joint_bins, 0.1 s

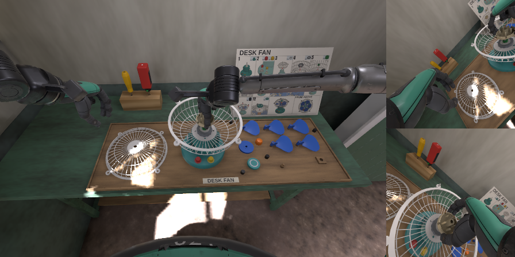R joints 93 36 -104 114 48 -68 83, 470 -38 1030, 1 0 -100, 99 12 1, 55, tips 15 10 124, 23 79 126, 7 80 126, -10 42 59, -21 40 53. L joints 61 86 -62 133 64 -61 40, 410 254 1090, 0 0 -100, -98 22 0, 23, tips 15 -28 124, 24 -66 125, 7 -65 126, -10 -40 66, -21 -39 60. Torso joints 372. Base. Head 0 49. Camera 88 0 1426, 64 0 -77, 0 -100 0

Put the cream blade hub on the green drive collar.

127 128 128 128 127 128 128 105 128 128 128 128 128 128 128 128 128 128 128 128 128 128 128 128 128 128 128 128 128 128 60 128 128 128 128 128 128 128 128 128 128 128 128 128 128 128 128 128 128 128 128 128
